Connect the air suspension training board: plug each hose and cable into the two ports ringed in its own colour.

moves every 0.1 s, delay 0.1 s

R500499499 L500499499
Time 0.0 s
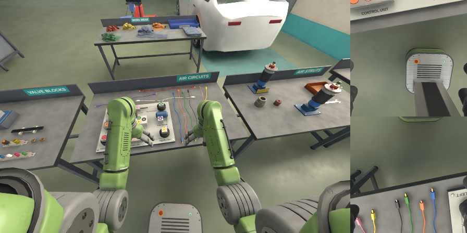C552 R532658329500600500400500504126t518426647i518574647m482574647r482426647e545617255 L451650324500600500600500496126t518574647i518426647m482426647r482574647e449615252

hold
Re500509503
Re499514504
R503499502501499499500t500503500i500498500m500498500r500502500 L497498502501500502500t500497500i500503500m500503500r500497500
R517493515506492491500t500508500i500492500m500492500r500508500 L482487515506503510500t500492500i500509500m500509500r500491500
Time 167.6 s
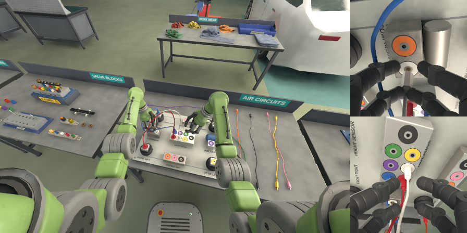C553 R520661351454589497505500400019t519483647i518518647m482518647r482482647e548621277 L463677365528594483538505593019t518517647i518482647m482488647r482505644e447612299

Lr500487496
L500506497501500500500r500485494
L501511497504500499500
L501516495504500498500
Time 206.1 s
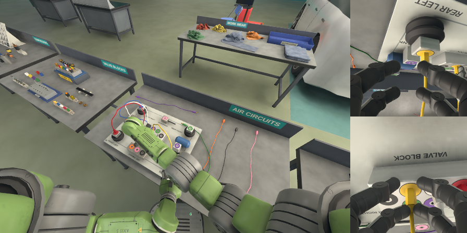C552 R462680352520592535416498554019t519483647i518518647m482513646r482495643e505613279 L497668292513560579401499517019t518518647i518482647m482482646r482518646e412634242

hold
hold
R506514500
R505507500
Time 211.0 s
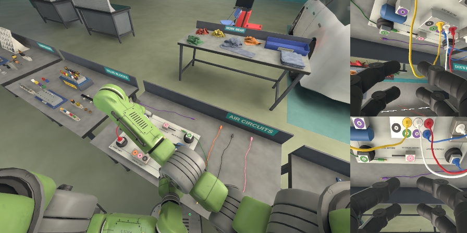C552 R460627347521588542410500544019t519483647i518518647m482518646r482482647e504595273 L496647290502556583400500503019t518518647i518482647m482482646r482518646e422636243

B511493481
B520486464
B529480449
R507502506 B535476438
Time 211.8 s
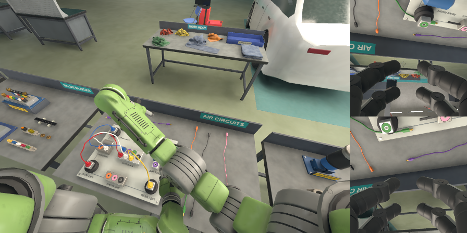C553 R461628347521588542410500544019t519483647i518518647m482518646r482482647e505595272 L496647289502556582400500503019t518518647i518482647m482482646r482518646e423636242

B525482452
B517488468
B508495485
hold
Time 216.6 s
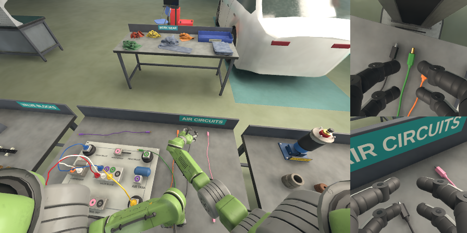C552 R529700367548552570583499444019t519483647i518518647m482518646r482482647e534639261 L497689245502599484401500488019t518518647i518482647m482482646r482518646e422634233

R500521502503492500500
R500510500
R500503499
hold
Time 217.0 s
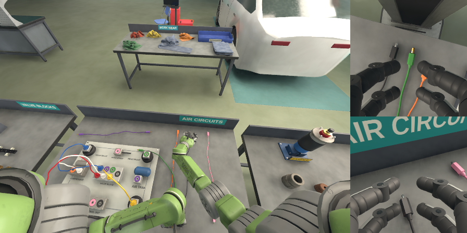C552 R529710368540548578589499455019t519483647i518518647m482518646r482482647e536641260 L497689245502599484401500488019t518518647i518482647m482482646r482518646e422634233

hold
R501501499502497500500
R501502499504494499500
R501503498504492499500
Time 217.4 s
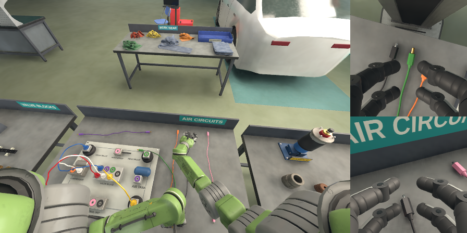C552 R529710369538548579590500457019t519483647i518518647m482518646r482482647e536642260 L497689245502599484401500488019t518518647i518482647m482482646r482518646e422634233

R501502498504491499500
R501502498504491499500
R501504498504492499500
R501509497503494499500
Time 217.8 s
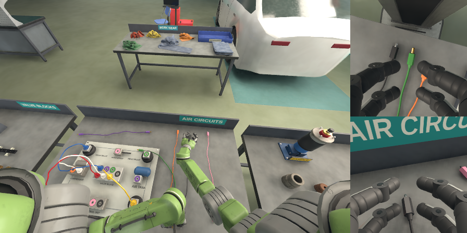C552 R529711368529542586595500468019t519483647i518518647m482518646r482482647e539644256 L497689245502599484401500488019t518518647i518482647m482482646r482518646e422634233

R501514498503495499500
R500514499
R500510500
hold
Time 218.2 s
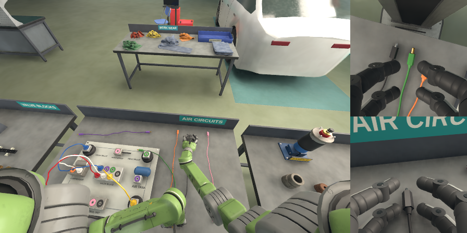C552 R529716368523539589597500475019t519483647i518518647m482518646r482482647e539645256 L497689245502599484401500488019t518518647i518482647m482482646r482518646e422634233

R500501499
hold
hold
Rm500482496r500519495
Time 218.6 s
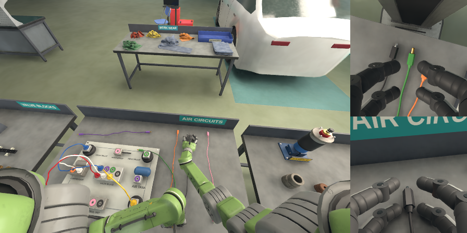C552 R529717368523538589597500475019t519483647i518518647m482518646r482483647e539645257 L497689245502599484401500488019t518518647i518482647m482482646r482518646e422634233

hold
Rm500485497r500516496
Rm498493498r498507498
Rm497493498r498507498
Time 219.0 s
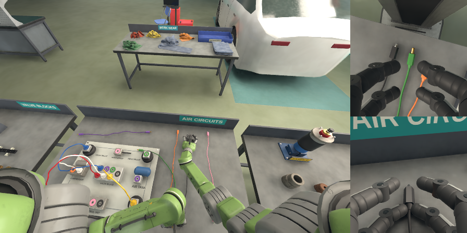C552 R529717368523539589597500475019t519483647i518518647m482510646r482491646e539645257 L497689246502599484401500488019t518518647i518482647m482482646r482518646e422634233

Rm497493498r498507498
Rm497494498r498507498
Rm497494498r498506498
Rm496494498r498506498
Rm496494498r498506498
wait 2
R500492496500501501500 L499502499494499499500
R501482493499503501500 L496505499487497499500
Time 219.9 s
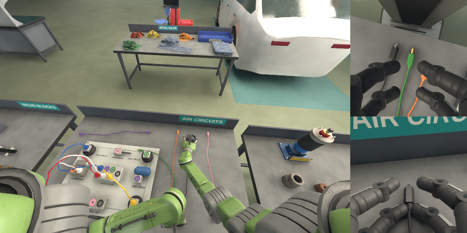C552 R529717368523539589597500474019t519483647i518518647m482510647r482491647e539645257 L497689245502599484401500488019t518518647i518482647m482482646r482518646e422634233

R503478490494511502500 L493510499479495498500
R507480488489519504500 L493515497473494496500
R508486493484523508500 L498521494470494494500
R508491500480524511500 L505525494471496494500
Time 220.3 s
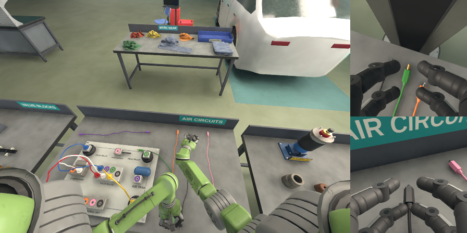C552 R531709364537549579590501457019t519483647i518518647m482510647r482491647e540643253 L494694244509588453402499481019t518518647i518482647m482482646r482518646e428634226

R504493505478523514500 L515524499472502495500
R501495504478522515500 L523522504474509495500
R499494502480519517500 L526520508477513496500
R499492499482516517500 L523520508481513498500
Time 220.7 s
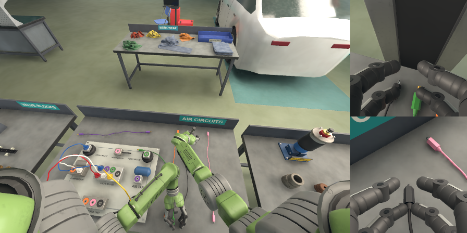C552 R533708364544576547572501431019t519483647i518518647m482510647r482491647e535636266 L501703243510561421401500488019t518518647i518482647m482482646r482518646e444639235

R499492497487511513500 L515518505488509500500
R499493497492507508500 L507515501495504500500
R499496497496503504500 L502509498
hold
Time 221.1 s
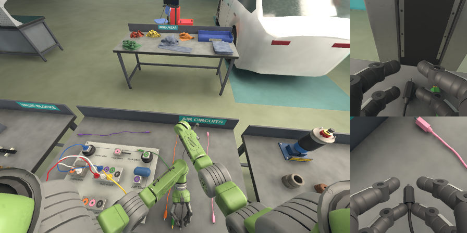C553 R531706362535589529562501421019t519483647i518518647m482510647r482491647e534630273 L506710244501547412400500499019t518518647i518482647m482482646r482518646e458642251

L499500499
hold
hold
hold
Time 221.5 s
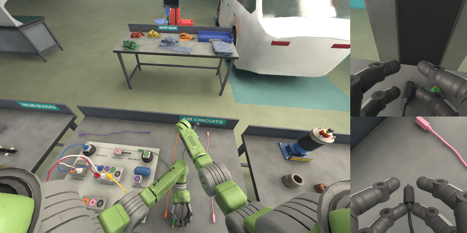C552 R532706362535589528562500421019t519483647i518518647m482510647r482491647e534629275 L506710244501548412400500499019t518518647i518482647m482482646r482518646e459642251

L500500500
R500499500
hold
R500499499
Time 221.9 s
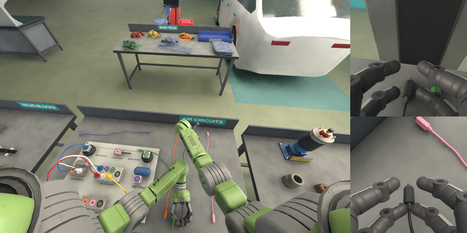C552 R531706363535589528562500421019t519483647i518518647m482510647r482491647e534629275 L506710245501548412400500499019t518518647i518482647m482482646r482518646e459642251

hold
hold
L501503500497503500500
L501504500495506500500
L502505500494508500500
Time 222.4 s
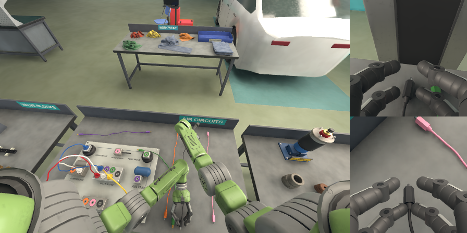C552 R532706363535589528562500421019t519483647i518518647m482510647r482491647e534629275 L506711245499546411400500502019t518518647i518482647m482482646r482518646e460642253

L502505500495507500500
L502509500496505500500
L500513499498504500500
L500513499
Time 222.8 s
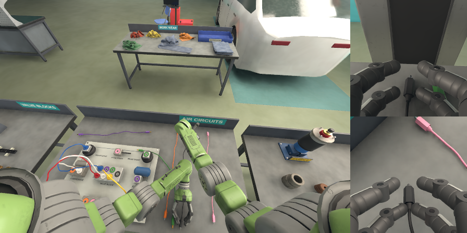C553 R531706362535589528562500421019t519483647i518518647m482510647r482491647e534629274 L507714245490539408401500511019t518518647i518482647m482482646r482518646e468642259

L500510499
hold
hold
hold
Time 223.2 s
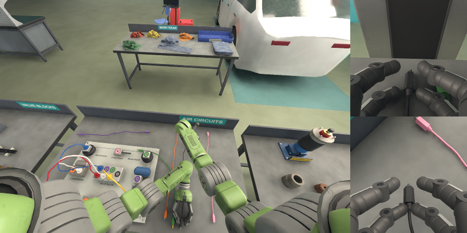C552 R532706362535589528562500421019t519483647i518518647m482510647r482491647e534629275 L507717245489539408401500512019t518518647i518482647m482482646r482518646e472642262

Lm500518496r500481496
hold
Lm500516496r500482495
L500501499m500510497r500489497
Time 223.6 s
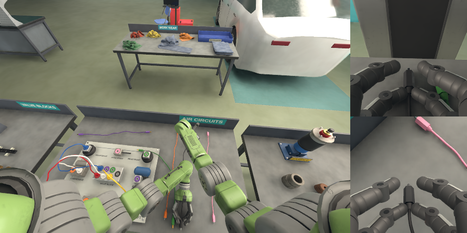C552 R532706362535589528562500421019t519483647i518518647m482510647r482491647e534629275 L507717245489539409401500512019t518518647i518482647m482491646r482511647e472642262

Lr499490496
hold
Lr499491497
Lr499491497
Lr499491497
Lr499492497
Lr499492498
Lm501509496r499493498
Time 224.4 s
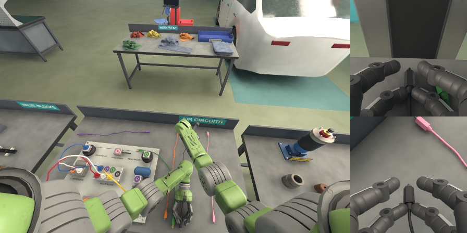C552 R532706362535589528562500421019t519483647i518518647m482510647r482491647e534629275 L507717245489539409401500512019t518517647i518482647m482492646r482512647e472642262

Lm501509496r499493498
L499500498m501509496r499493498
L499497498m501509496r499494498
L499494498m501509496r498494498
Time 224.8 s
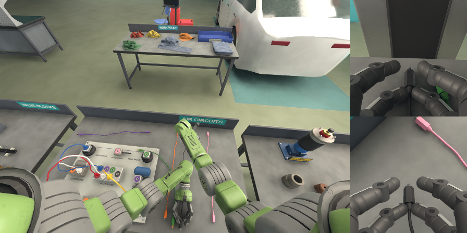C552 R532706362535589528562500421019t519483647i518518647m482510647r482491647e534629275 L507717245489539409401500512019t518517647i518482647m482492646r482512647e471642262

L500492499m501510495r498494498
L500492499m501510495r498494498
L500493499m501510495r498494498
L499495499m502508496r497493498
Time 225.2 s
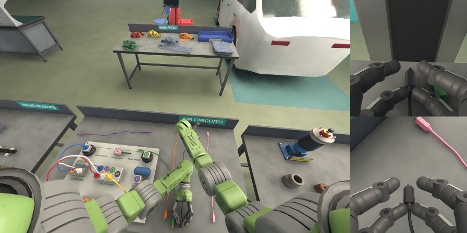C553 R532706362535589528562500421019t519483647i518518647m482510647r482491647e534629274 L507714245489539409401500512019t518517647i518482647m482493645r482512647e470642261

Lm502508496r497491498
Lm502508497r497490498
L500499499
hold
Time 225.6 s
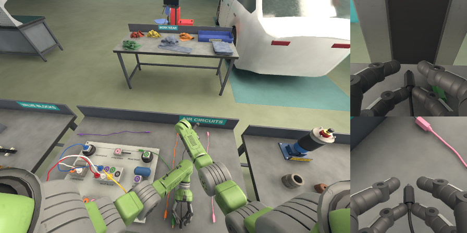C553 R532706362535589528562500421019t519483647i518518647m482510647r482491647e534629275 L507713245489539409401500512019t518517647i518482647m482494645r482512648e469641260

hold
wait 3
L499500499
hold
hold
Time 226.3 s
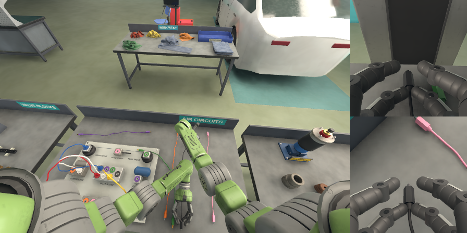C553 R532706362535589528562500421019t519483647i518518647m482510647r482491647e534629274 L506713245489539409401500512019t518517647i518482647m482493646r482511648e469641260

hold
L500502500
L501505500
L501506500499500501500
L500505499
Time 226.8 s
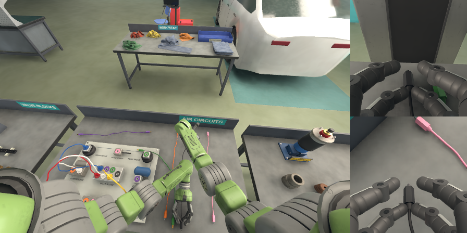C552 R532706362535589528562500421019t519483647i518518647m482510647r482491647e534629275 L507715245489539409401500512019t518517647i518482647m482493646r482511649e470641261

L500503499
hold
L500499499501500499500
hold
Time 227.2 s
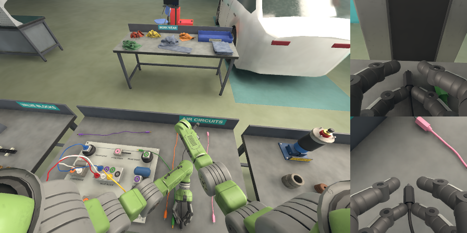C553 R531706362535589528562500421019t519483647i518518647m482510647r482491647e534629274 L507716245489538408401499512019t518517647i518482647m482493646r482511649e471642262

hold
Lt500499500i500501500m500489501r500506498
Lt500500499i500501500m500486501r500508497
Li500501500m500485501r500509497
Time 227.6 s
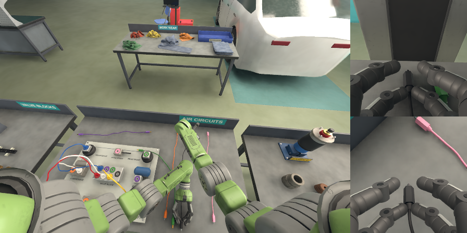C552 R532706362535589528562500421019t519483647i518518647m482510647r482491647e534629275 L507715245489539408401500512019t518517647i518482647m482490646r482512647e471642262

L500499499t500501500i500499500m500493501r500505500
L500497499i500499500m500499500r500501501
L500494499m500503500
L500491499
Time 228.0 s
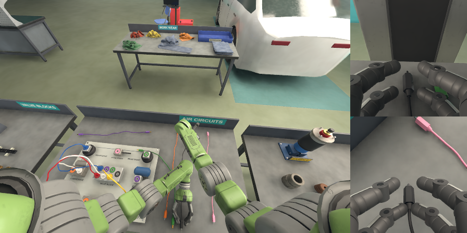C553 R532706362535589528562500421019t519483647i518518647m482510647r482491647e534629274 L507715245489539408401500512020t518518647i518482647m482480647r482519646e470642261

L499490499r500499500
L500493499
hold
hold
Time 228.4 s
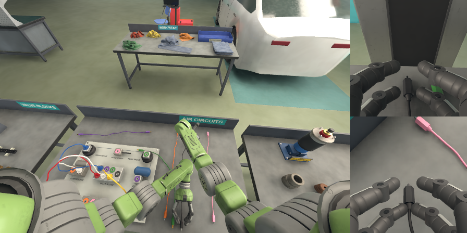C552 R532706362535589528562500421019t519483647i518518647m482510647r482491647e534629275 L507712245489539409401500512020t518518647i518482647m482482647r482518647e469640260

hold
L499503498
L498506496
L499510496
L499512497
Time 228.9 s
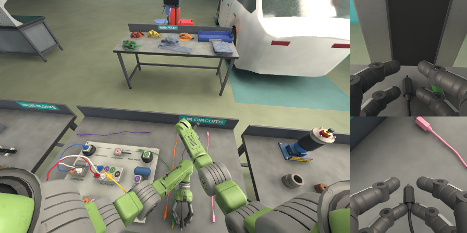C553 R532706362535589528562500421019t519483647i518518647m482510647r482491647e534629274 L507713244489539408401500512020t518518647i518482647m482483647r482518647e469641260

L499510498
L500507499500499500500
L500504500
hold
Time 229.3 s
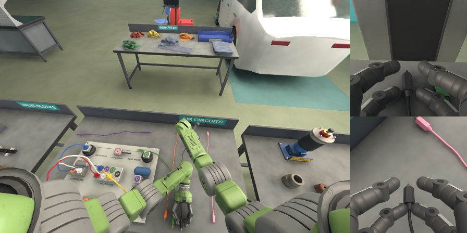C553 R532706362535589528562500421019t519483647i518518647m482510647r482491647e534629274 L506717244489538408401500511020t518518647i518482647m482483647r482518647e471642261

hold
hold
Lm500499500
Lr500499500
hold
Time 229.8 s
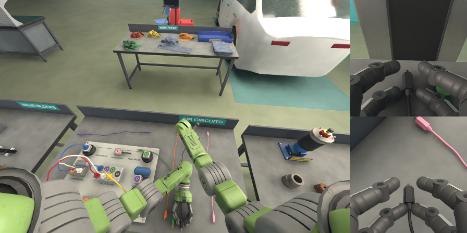C552 R532706363535589528562500421019t519483647i518518647m482510647r482491647e534629275 L507717244490538408401500511020t518518647i518482647m482483646r482518647e471642262

hold
Lm500519495r500481495
L500500500
Lm500517496r500483496
L500500499m498509498r498491498
Lm498509497r498491497
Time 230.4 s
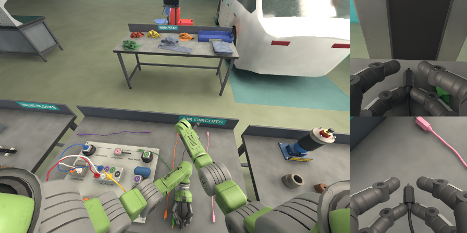C553 R532706362535589528562500421019t519483647i518518647m482510647r482491647e534629275 L507717244490538408401500511020t518518647i518482647m482491646r482510646e471642262

Lm498508497r497491497
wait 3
R496491496501503499500 L501493501
R492480492503505497500 L504486505502498500500e492499494
R485464487504506494500 L512483509508495500500m500509497r500490497e486500488
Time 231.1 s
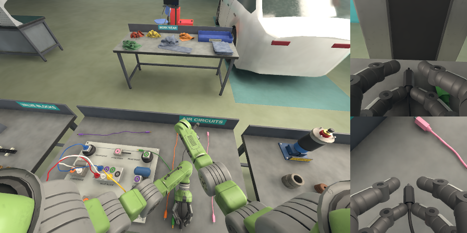C553 R531705362536589528561500420019t519483647i518518647m482510647r482491647e534629274 L507716244490538408401500511020t518518647i518482647m482491646r482510647e471642261

R480451483505507493500e490495488 L517483511513493499500m500512496r500488496
R478442481504505494500 L516484510518491499500m500514495r500486495
R480440480503502495500 L512484509520490500500m500515494r500485494
R482439482501498497500 L503481507521490501500m500515494
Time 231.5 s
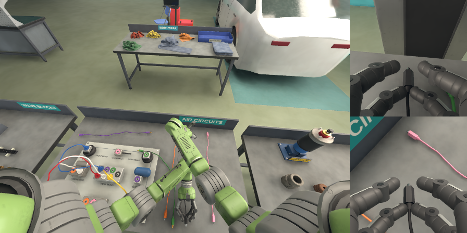C553 R524687356545584530554501416019t519483647i518518647m482510647r482491647e531628268 L513711249499554416400500501020t518518647i518482647m482491647r482509647e463643254

R483439483500495499500 L496477507521491501500
R485439484499492500500 L492475506521492502500
R486439484498490501500 L490474506520493503500
R487440485496489503500 L489473506519494503500
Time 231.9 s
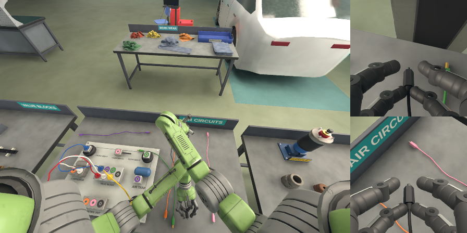C552 R517662349545582535560502420019t519483647i518518647m482510647r482491647e530623264 L513703253508577437401500488020t518518647i518482647m482491648r482509648e451642243

R487442486496488503500 L488473506519494504500
R489446488496487503500 L488476505518495504500
R491452489496488503500e497484503 L489479504515495504500
R493464491496491503500 L491484503511496503500
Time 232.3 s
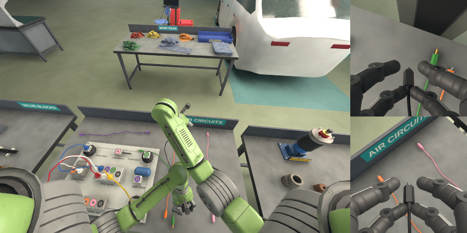C552 R511638344535586538573501431019t519483647i518518647m482510647r482491647e530615262 L508692257508592462402500479020t518518647i518482647m482491648r482509648e441639235

R495477495497494502500 L495490502507498502500
R498490497 L498496500
L500498500501500501500
hold
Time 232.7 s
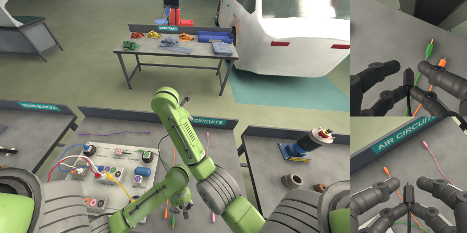C552 R509628342529588538579501438019t519483647i518518647m482510647r482491647e530610263 L505688258507596473403500475020t518518647i518482647m482491648r482509648e437637234

hold
R501499499
hold
L500500498
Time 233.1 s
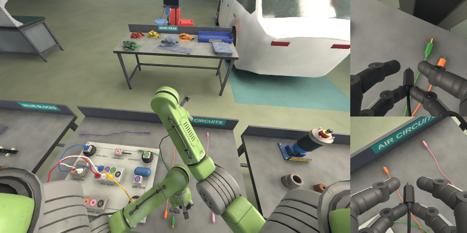C552 R509628341529588537579501438019t519483647i518518647m482510647r482491647e530610263 L505688259506596473403499475020t518518647i518482647m482491648r482509648e437637234

R500499498 L501501498
hold
hold
L500499499
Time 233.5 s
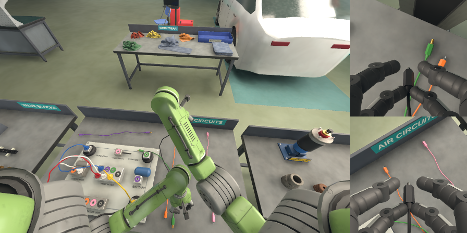C552 R509628341529588537579501438019t519483647i518518647m482510647r482491647e530610263 L505688258506596473403499475020t518518647i518482647m482491648r482509648e437637234

hold
B499502504
B495507516
B489513533
B483520549
R494498496501500499500 B479525561
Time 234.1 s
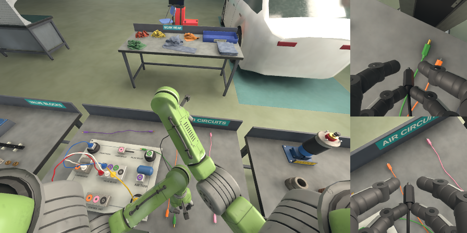C553 R508628341528588537579501438019t519483647i518518647m482510647r482491647e528610261 L504688258506596473403499475020t518518647i518482647m482491648r482509648e435637232

R495498496 B476528568
R497498497 B476528570
B478526566
L503500500 B481522556
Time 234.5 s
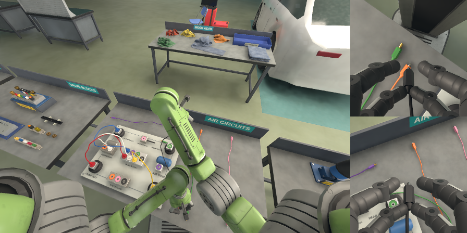C552 R509628341529588538579500438019t519483647i518518647m482510647r482491647e531610262 L506688258507596473403500475020t518518647i518482647m482491648r482509648e438637233

B486516542
B491509525
hold
hold
